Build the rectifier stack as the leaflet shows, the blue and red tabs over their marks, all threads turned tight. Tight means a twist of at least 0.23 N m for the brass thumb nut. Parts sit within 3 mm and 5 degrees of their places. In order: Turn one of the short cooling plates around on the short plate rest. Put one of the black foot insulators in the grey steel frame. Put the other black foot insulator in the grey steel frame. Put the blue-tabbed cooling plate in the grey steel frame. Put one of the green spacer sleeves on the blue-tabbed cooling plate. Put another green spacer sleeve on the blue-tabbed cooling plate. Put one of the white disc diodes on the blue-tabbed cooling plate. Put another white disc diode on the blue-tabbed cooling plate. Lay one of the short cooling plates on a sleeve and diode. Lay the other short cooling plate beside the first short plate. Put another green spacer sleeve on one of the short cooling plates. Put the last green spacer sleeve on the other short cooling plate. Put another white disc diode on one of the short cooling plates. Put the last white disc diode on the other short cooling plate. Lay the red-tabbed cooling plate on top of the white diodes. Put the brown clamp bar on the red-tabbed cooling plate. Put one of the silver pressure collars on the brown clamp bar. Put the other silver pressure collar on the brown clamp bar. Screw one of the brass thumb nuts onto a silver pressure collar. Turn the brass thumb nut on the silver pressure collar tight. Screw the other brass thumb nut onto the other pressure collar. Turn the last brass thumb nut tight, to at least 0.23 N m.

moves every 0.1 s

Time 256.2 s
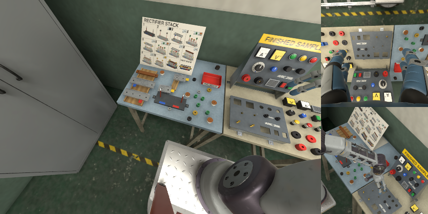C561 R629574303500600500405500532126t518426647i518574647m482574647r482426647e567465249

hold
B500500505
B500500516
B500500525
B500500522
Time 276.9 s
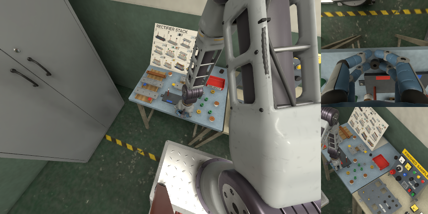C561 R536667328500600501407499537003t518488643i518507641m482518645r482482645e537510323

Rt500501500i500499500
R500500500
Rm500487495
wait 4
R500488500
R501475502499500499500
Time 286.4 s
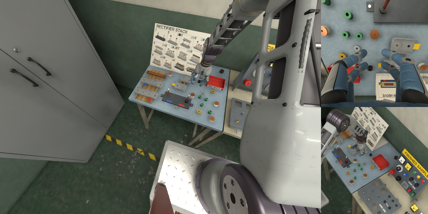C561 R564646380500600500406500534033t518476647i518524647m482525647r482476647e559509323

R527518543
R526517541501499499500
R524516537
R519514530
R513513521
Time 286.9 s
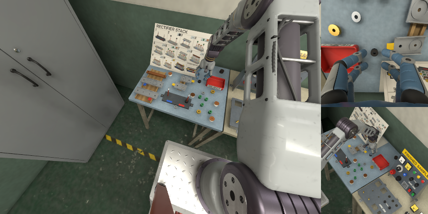C561 R577655401500600500406500533033t518476647i518524647m482525647r482476647e566528332

R506508511
hold
hold
R500499500
hold
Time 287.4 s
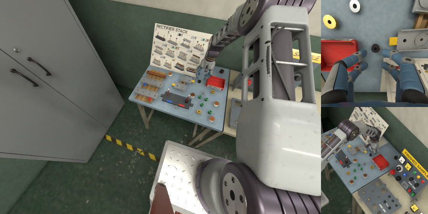C561 R578657403500600500406500533033t518476647i518524647m482525647r482476647e567532333

hold
R502501498500520500500
R503501496500541500500
R503501495500550501500
R502501495500551501500
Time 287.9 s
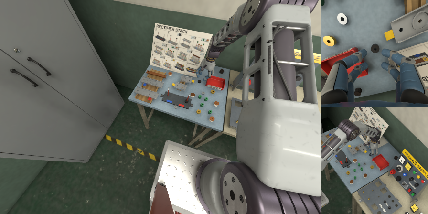C561 R579657402500600500431500572033t518476647i518524647m482525647r482476647e568531333

R503502495500551500500
R503501496500551500500
R503501495500550500500
R503501495500547500500
R502501496500530500500
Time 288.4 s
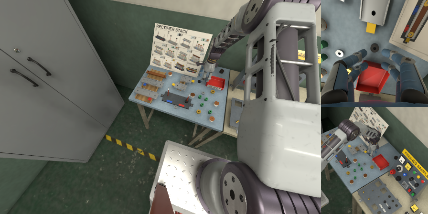C561 R581658400500600500515500599033t518476647i518524647m482525647r482476647e569530333

hold
R500500500500502500500
hold
hold
R499512500
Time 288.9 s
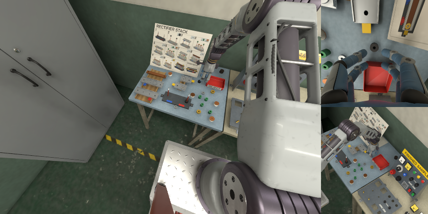C561 R581658399500600500525500597033t518476647i518524647m482525647r482476647e569530332

R499523500
R500525500
R500517500
R500509500
R500503500
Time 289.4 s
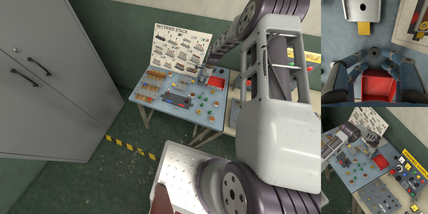C561 R581667399500600500525500597033t518476647i518524647m482525647r482476647e569537335

hold
hold
R500500500t500504500i500496500m500497500r500504500
R500499500t500505500i500495500m500493500r500506500
Rt500505500i500495500m500495500
R499498500501499500500t500505500i500495500m500495500r500506500
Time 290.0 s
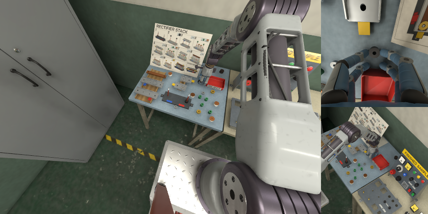C561 R581667399500600500525500597024t518481647i518520647m482519647r482481647e569536335

R495491498500496500500t500505500i500495500m500495500r500505500
R489483495500492500500t500501500i500499500m500499500r500501500
R478478490500487500500t500504498i500492497m500494498r500506497
R468476485500482500500t500509496i500486494m500489495r500511495
R460476482500476500500t500512495i500482493m500485494r500515494
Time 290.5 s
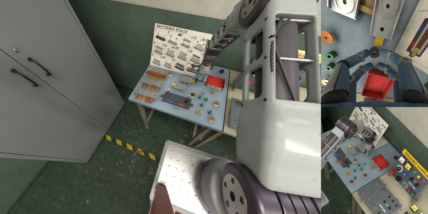C561 R570657394500600501502499600020t518483646i518518646m482510644r482490644e564526332

R458479481499473500500i500484494
R456481480499471500500t500512496i500483494
R456481480499470500500
R456481480500469500500
R456482480500469500500
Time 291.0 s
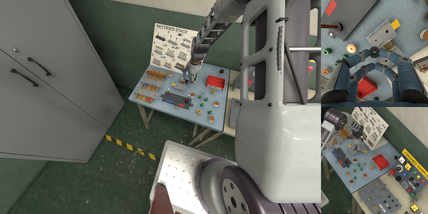C561 R547647384500600501450499586019t518483647i518518646m482507642r482494643e550512325

R455482479499470501500
R455482480499471501500
R456482480499472500500
R456483480500474500500
R460487482500479500500
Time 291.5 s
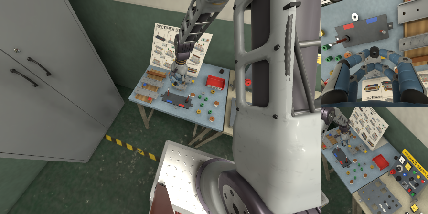C561 R524638373500600501414500551019t518483647i518518646m482507642r482494643e536501316

R466492485499484500500
R475500489499489500500
R483505492500493501500
R492505496500496501500
hold
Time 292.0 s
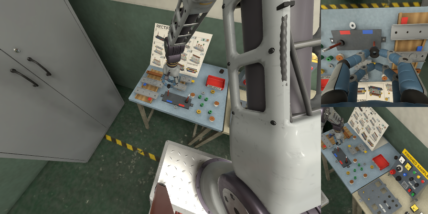C561 R514638368500600500407500537019t518483647i518518646m482507642r482494643e529500313

hold
hold
R501502500
R501504500
R501505500
R500505500
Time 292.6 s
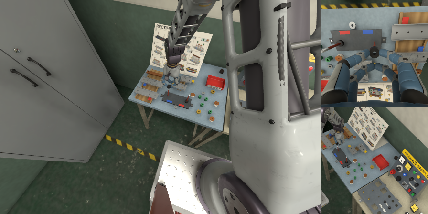C561 R514639368500600500407500537019t518483647i518518646m482507642r482494643e529501314

R500505500
R500506500
R500506500
R500506500
R500505500
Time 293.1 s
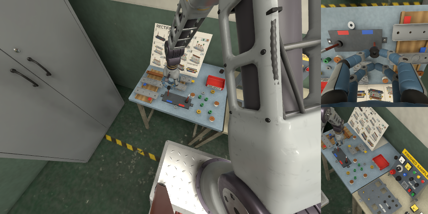C561 R514642368500600500407500537019t518483647i518518646m482507642r482494643e529502316

R500505500
R500505500
R500506500
R500506500
R500505500
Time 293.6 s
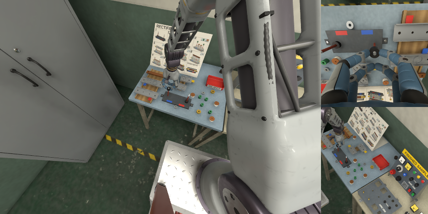C561 R514645368500600500407500537019t518483647i518518646m482507642r482494643e529504317

R500505500
R500506500
R500505500
hold
hold
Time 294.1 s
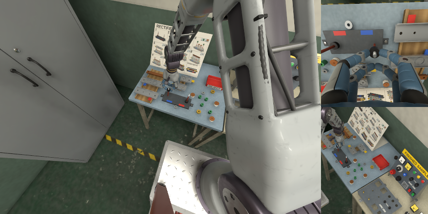C561 R514648368500600500407500537019t518483647i518518646m482507642r482494643e528506318

hold
R500513500
R500526500
R500533500
R500530500
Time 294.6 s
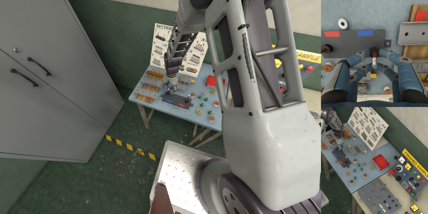C561 R514658368500600500407500537019t518483647i518518646m482507642r482494643e527512322

R500525500
R500517500
R500508500
hold
hold
Rt500509497i500487496m500496499r500504499
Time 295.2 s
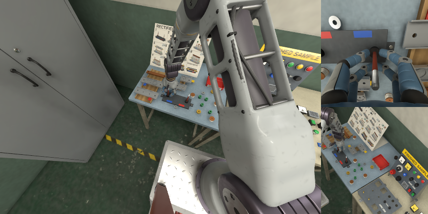C561 R514664368500600500407500537019t518483647i518518646m482507643r482494643e526518326

Rt500503499i500496499m500499500r500501500
Rt500499500i500501500m500501500r500499500
hold
Rt500499500
R500497500t500499500i500500499m500501500r500499500
R500483500t500497500i500503500m500503500r500497500
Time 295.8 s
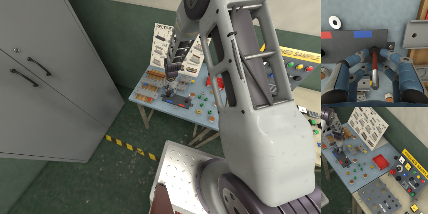C561 R514664368500600500407500537023t518481647i518520647m482508643r482493643e527517325

R500468500t500493500i500507500m500510502r500489502
R500455500t500491500i500511500m500516503r500483503
R499451501499501499500t500490500i500512500m500519503r500480503
R491453508499504499500t500489500i500512500m500518502r500482502
R482462516500510500500t500489500i500511500m500516501r500484501
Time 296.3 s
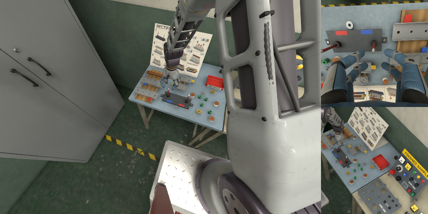C561 R513642370500600500408500539048t518469647i518532646m482527646r482473646e528503316

R472480525500525500500t500490499i500510500m500513500r500487500
R465499530500539500500t500494500i500506500m500509500r500491500
R464511531500547500500i500502500
R466511529500549501500
R468512529500550501500
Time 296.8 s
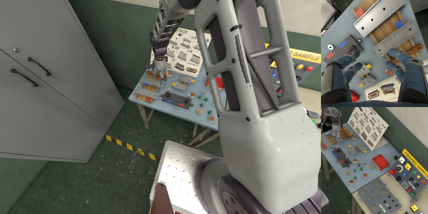C561 R496640384500600500453501588066t518459647i518541647m482540646r482460646e520512320

R469515528501549501500
R472522524501547500500
R477527520501542500500
R485529513501531500500
R493524506501520501500
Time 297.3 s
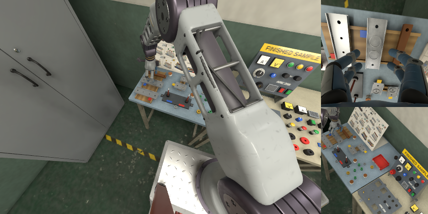C561 R483651396501600500528500596066t518459647i518541647m482540646r482460646e512531327

R498514502500510501500
R500505500
R500501500501501500500
hold
R500500500500500500500
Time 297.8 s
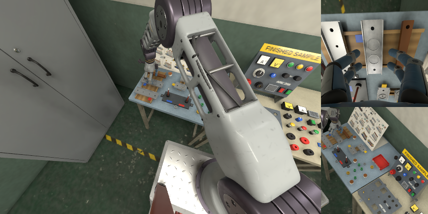C561 R483655396500600500537500593066t518459647i518541647m482540646r482460646e512534328

hold
hold
R500511499500499500500
R499522498
R499524498
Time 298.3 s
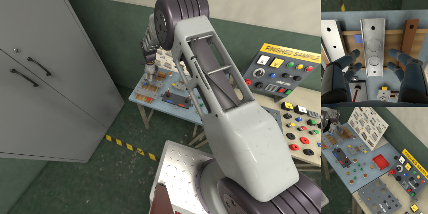C561 R483660396500600500536500593066t518459647i518541647m482540646r482460646e511537329

R500516499
R500508500
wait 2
R500500500
Rt500502500i500498500m500498500r500502500
Rt500505500i500495500m500495500r500505500
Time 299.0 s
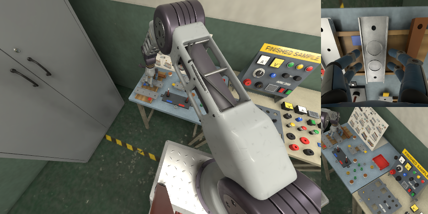C561 R482664396500600500536500593064t518460647i518540647m482540646r482460646e511540330

Rt500509500i500491500m500491500r500509500
Rt500507500i500490500m500494500r500506500
Rt500506499i500491499m500491499r500509499
Rt500513496i500480495m500480495r500520495
Rt500522493i500469490m500468490r500532490
Rt500523493i500467489m500466489r500533489
R500498500m500467489
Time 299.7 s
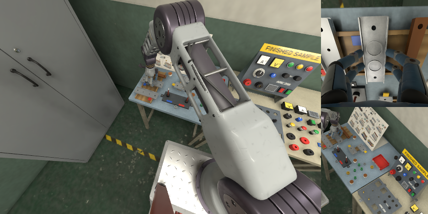C561 R482664395500600500536500593050t518467646i518533646m482533646r482467646e511540330

R501489500
R503478498
R510467495
R518462490
R528464486
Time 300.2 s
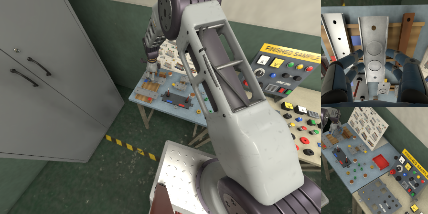C561 R488650393500600500536500593050t518467646i518533646m482533646r482467646e514528326

R535470481
R540477478
R543482477
R544486477
R544487476
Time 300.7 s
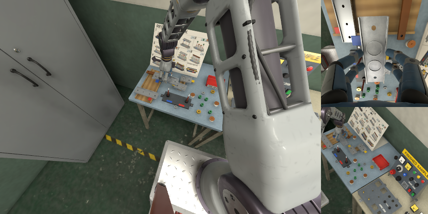C561 R510639381500600500536500593050t518467646i518533646m482533646r482467646e526509320

R544488476
R544490477
R540494479
R534497481
R524503486
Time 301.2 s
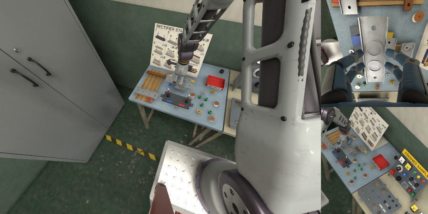C561 R530636370500600500536500593050t518467646i518533646m482533646r482467646e538498314

R515506492
R507506496
hold
hold
R500499501500501500500
hold
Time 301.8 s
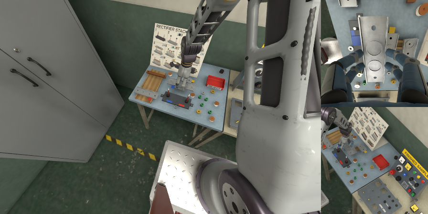C561 R533638368500600500537500593050t518467646i518533646m482533646r482467646e540498314

R499500498
R495500487
R491500476
R490499474
R492500480
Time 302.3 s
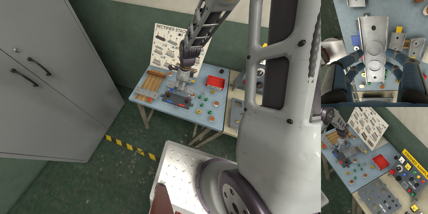C561 R530638361500600500537500593050t518467646i518533646m482533646r482467646e538495311

R496499489
R499500496
hold
hold
R500500500
R500502500
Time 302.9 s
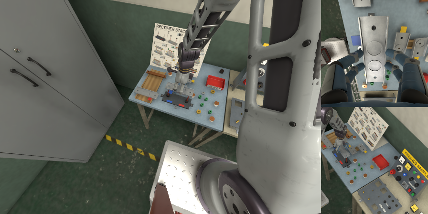C561 R529638358500600500537500593050t518467646i518533646m482533646r482467646e538494310

R500504500
R500505500
R500505500
R500505500
R500505500
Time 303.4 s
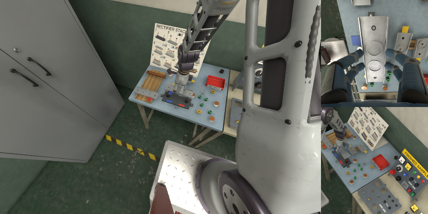C561 R529641358500600500537500593050t518467646i518533646m482533646r482467646e537496312

R500505500
R500505500
R500505500
R500506500
R500506500
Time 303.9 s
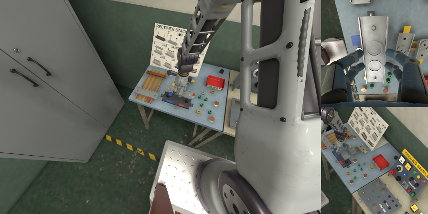C561 R529644358500600500537500593050t518467646i518533646m482533646r482467646e537498314

R500505500
R500504500
R500505500
R500505500
R500505500
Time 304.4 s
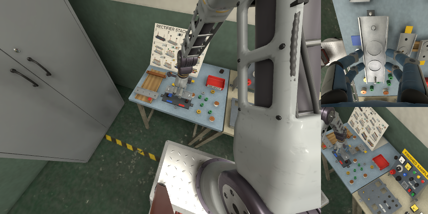C561 R529647358500600500537500593050t518467646i518533646m482533646r482467646e537500315

hold
R500501500
hold
hold
R500511499
R500522499
